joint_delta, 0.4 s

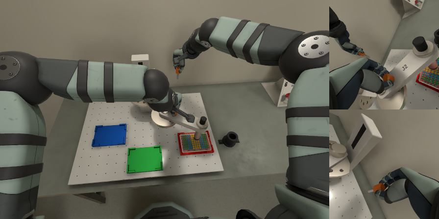R joints 121 18 48 71 37 -14 -45, 661 -125 224, 0 0 -100, 95 32 0, 14, tips 12 26 104, 17 54 105, 3 51 105, -10 46 102. L joints 115 5 77 104 63 15 -16, 465 -82 185, 0 -1 -100, -90 44 -1, 14, tips 13 -26 104, 18 -54 105, 4 -52 105, -11 -47 102. Torso joints 755. Base. Head -6 53. Camera 130 -8 652, 60 -6 -80, -11 -99 0

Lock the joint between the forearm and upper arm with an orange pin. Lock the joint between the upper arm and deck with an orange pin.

R508493509528521532545486t501521492i499485494m501493497r500500500 L499497499502500503505502t500501500i500499500m501499500r500499500 B500500500
